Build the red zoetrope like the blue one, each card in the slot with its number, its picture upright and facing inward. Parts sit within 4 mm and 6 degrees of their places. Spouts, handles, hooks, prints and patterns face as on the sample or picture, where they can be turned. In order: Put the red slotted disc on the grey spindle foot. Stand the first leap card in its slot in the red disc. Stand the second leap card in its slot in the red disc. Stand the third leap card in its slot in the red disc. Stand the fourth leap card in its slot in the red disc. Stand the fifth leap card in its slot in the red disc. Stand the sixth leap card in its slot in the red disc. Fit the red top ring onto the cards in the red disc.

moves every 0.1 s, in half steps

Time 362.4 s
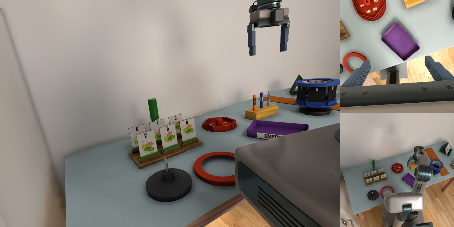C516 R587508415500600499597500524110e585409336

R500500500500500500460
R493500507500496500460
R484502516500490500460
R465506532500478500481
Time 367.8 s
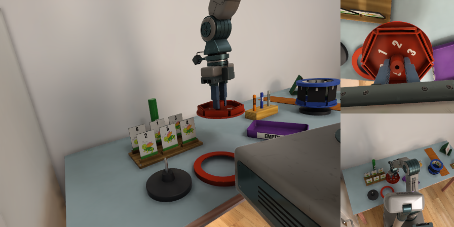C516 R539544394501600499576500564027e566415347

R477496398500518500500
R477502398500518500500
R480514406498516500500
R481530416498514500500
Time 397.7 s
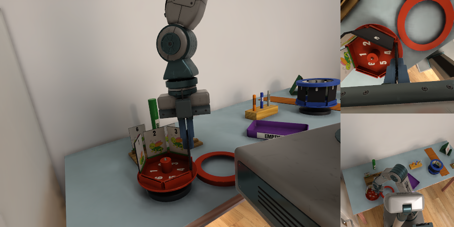C516 R508554352501600499600499491005e546417335

hold
hold
R500498500
R500484500
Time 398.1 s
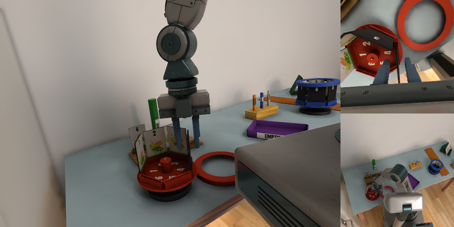C516 R508554352501600499600499491030e546417334

R500466500500498500500
R500444502500496500500
R499428508500488500500
R495430525500466500500
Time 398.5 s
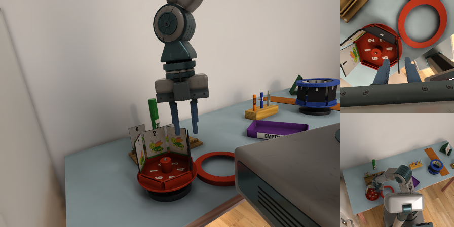C516 R508543353501600500600499495030e555413330

R489446543500440500500
R484470556500422500500
R482490562500414498500
R483500564500410498500
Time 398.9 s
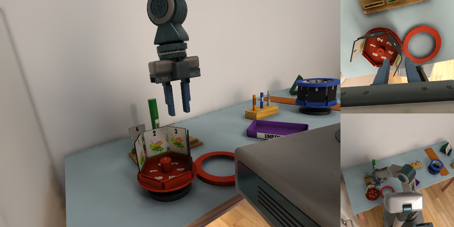C516 R505535362501600500592499539030e558413334

R483506564500408500500
R484510562500410500500
R482514562500410500500
R482518562500410500500
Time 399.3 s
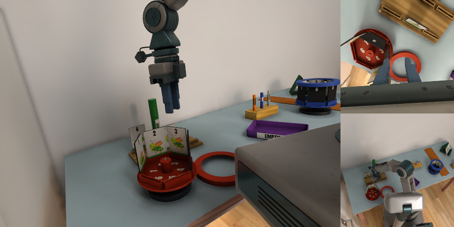C516 R501537377501600499541500591030e556417346

R482522562500410500500
R482528562500412500500
R484536560500416500500
R487548552500428500500
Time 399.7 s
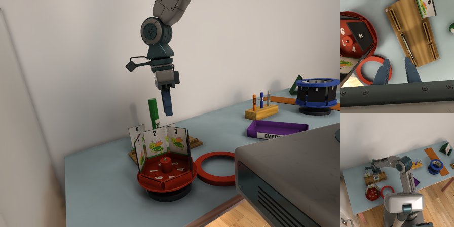C516 R497543390501600499477501597030e554425360

R488558539500442502500
R492568523502466502500
R497570508502486500500
R500558500
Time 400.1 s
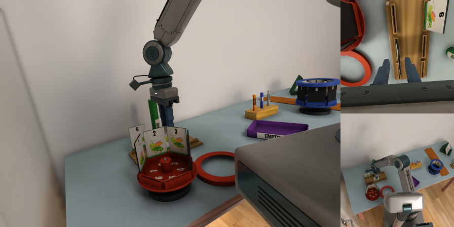C516 R495555396501600500451501587030e550435370

R502542500
R502522500
hold
R500498500
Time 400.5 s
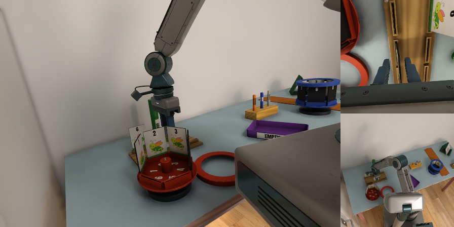C516 R495563396501600500451501587030e548438371

hold
hold
hold
R500500500500500500470
hold
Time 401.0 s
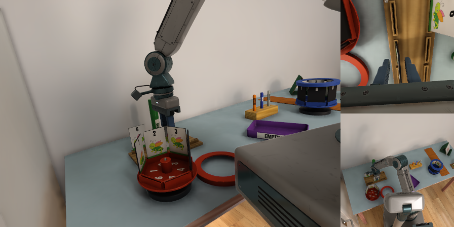C516 R495563396501600500451501587030e548438371

hold
hold
R500492500
R500476500
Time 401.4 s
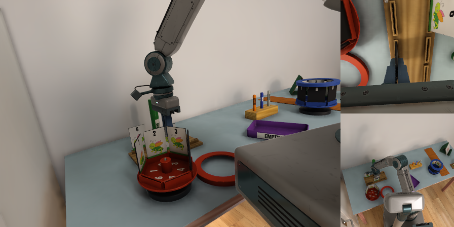C516 R495562396501600500451501587003e548437371

R500452498500504500500
R497428494500508500500
R493414487500520500500
R488410477500536500500
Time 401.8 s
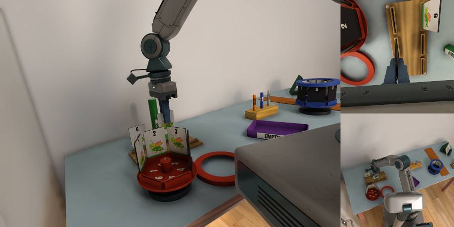C516 R495549395501600500457500590003e553430365

R480416466500550500500
R475426458500562500500
R475440456500572500500
R475450452500578502500
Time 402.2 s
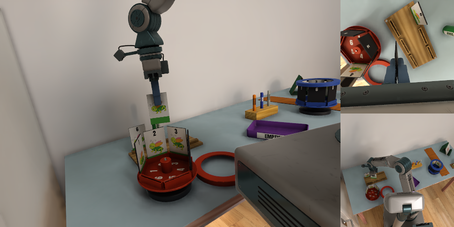C516 R490533386501600500500500600003e553422353

R477462450500582502500
R480472446500584500500
R484480445498586500500
R488488447498588500500
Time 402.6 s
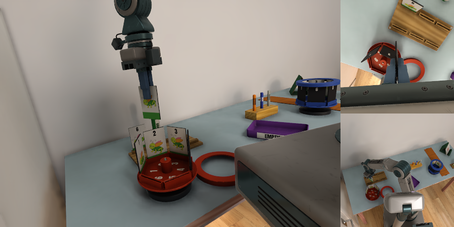C516 R486526375501600500559499581003e551418342

R494496446500588500500
R498498446500588500500
R506500445500588500500
R513500448500590500500
